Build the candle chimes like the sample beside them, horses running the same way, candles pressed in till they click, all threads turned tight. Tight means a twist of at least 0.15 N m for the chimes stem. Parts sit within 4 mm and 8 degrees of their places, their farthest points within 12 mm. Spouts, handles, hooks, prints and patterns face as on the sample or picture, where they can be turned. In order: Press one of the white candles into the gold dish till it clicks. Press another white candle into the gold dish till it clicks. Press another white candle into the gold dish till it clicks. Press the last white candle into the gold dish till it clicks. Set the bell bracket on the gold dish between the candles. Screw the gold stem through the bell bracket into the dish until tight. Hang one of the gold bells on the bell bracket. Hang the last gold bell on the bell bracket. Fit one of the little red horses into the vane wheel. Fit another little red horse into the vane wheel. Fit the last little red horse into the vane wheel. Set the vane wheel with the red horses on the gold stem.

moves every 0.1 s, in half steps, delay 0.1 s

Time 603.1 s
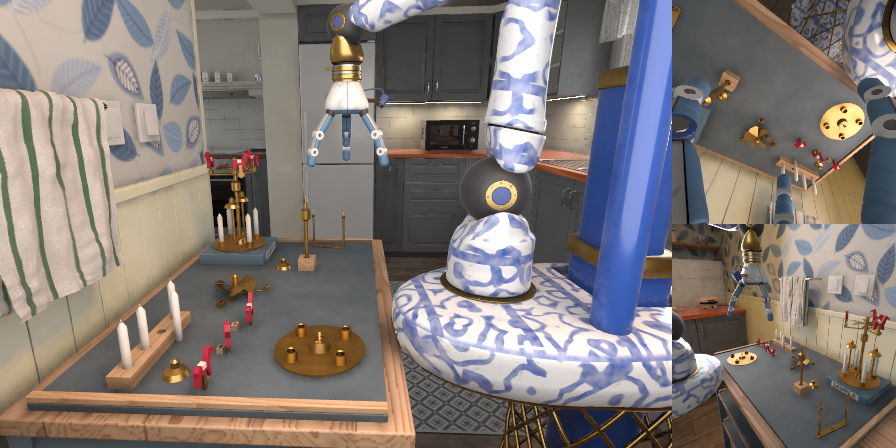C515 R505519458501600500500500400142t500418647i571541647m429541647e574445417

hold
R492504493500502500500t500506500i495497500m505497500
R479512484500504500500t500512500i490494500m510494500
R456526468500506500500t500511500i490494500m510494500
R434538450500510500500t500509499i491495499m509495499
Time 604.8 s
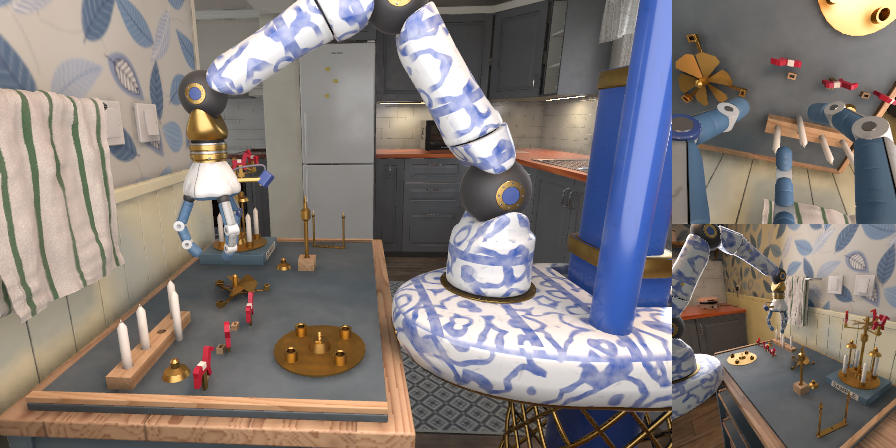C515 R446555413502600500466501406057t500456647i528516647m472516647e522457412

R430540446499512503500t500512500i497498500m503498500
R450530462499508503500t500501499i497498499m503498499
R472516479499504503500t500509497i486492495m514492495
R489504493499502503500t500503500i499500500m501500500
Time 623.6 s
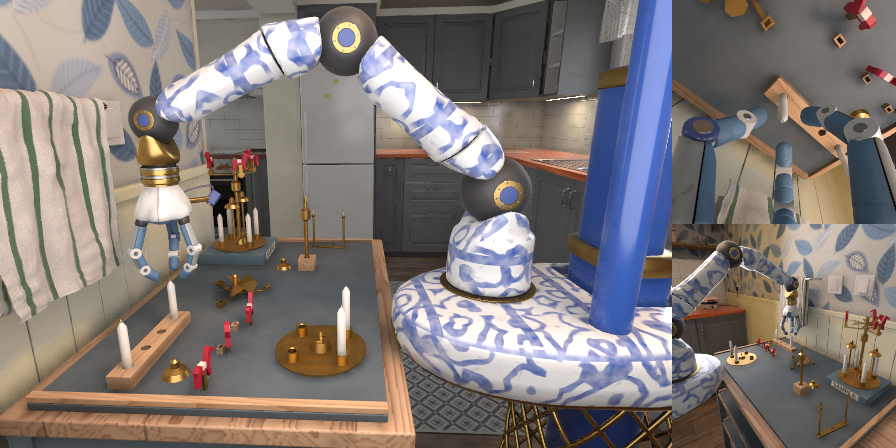C515 R426563414500600500520500402038t500473646i523513647m476513647e503472413

R497500499
hold
R500500500
R502502499t500503500i497498500m502499500
R502510499t500505500i495497500m504498500
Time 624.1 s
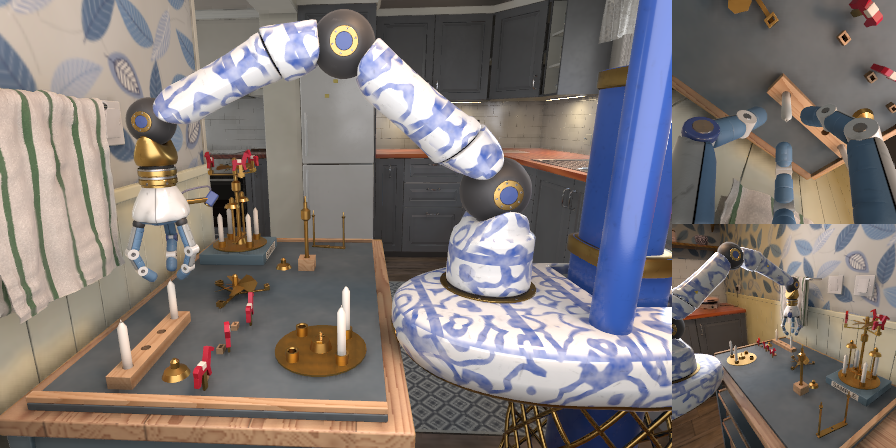C515 R426563414500600500520500402038t500473646i523513647m476513647e503473413

R501522497m504498500
R499532498t500505500i495497500m504498500
R500538500t500505500i495497500m504498500
R500534500t500505500i495497500m504497500
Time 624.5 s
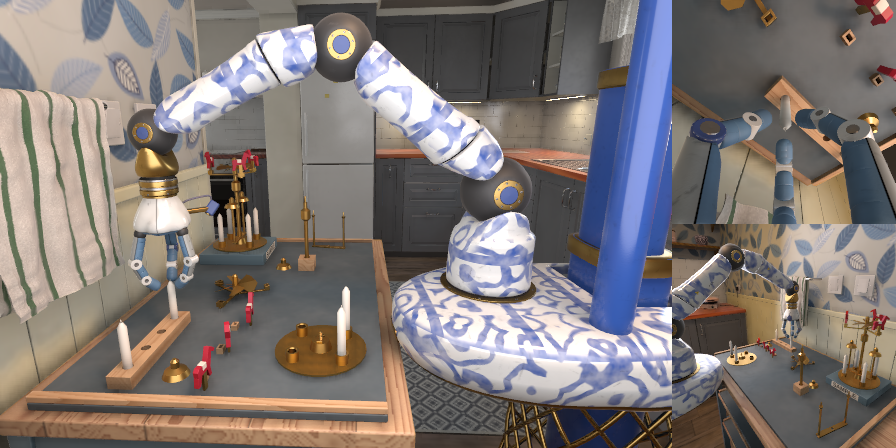C515 R426569414500600500520500402027t500479646i518510647m481511647e501474413

R500528500t500505500i495497500m504497500
R502516499t500505500i495497500m504497500
Rt500505500i495497500m505498500
R500498500t500505500i495497500m505498500
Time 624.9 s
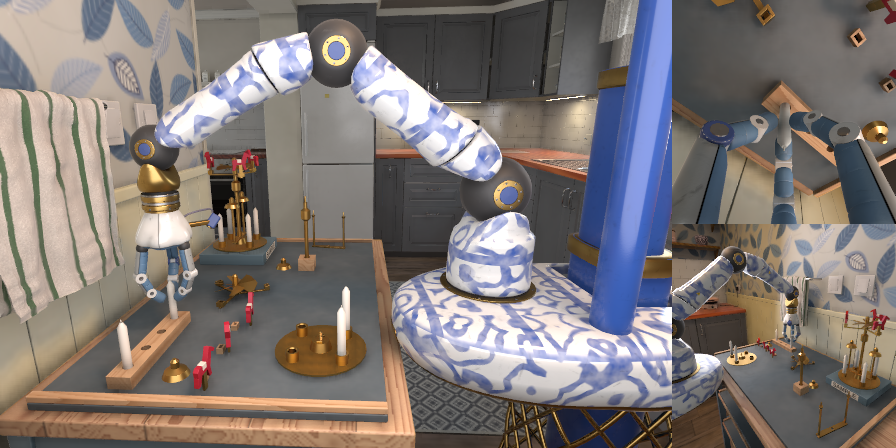C515 R426574414500600500520500402015t500485647i512507647m485508647e500476413

Rt500505500i495497499m505498500
Rt500501499i497499498m502499499
R500496500t500505497i491495495m508495495
R500484500t500510494i486492491m514492491
